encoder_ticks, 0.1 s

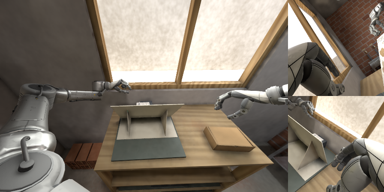R joints 67 80 -52 123 104 -49 16, 579 -192 1094, -10 27 -96, 69 71 13, 42, tips 14 22 134, 25 80 135, 7 80 135, -11 81 132. L joints 57 77 -86 73 28 64 55, 682 380 1021, 34 -72 -60, -26 54 -80, 10, tips 16 -32 134, 17 -69 135, 7 -47 81, -11 -44 72. Torso joints 693. Base. Head 22 35. Camera 137 34 1409, 76 31 -57, 37 -93 0
2816,2960,1458,3447,3226,1491,2233,42,14,22,134,25,80,135,7,80,135,-11,81,132,2698,2926,1071,2884,2361,2776,2670,10,16,-32,134,17,-69,135,7,-47,81,-11,-44,72,693,0,0,2048,2296,2441

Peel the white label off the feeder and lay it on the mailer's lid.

2815,2960,1458,3447,3226,1491,2233,41,14,22,134,25,80,135,7,80,135,-11,81,132,2656,2871,1069,2835,2358,2785,2629,10,15,-32,134,16,-69,135,7,-47,80,-11,-44,72,693,0,0,2048,2296,2442
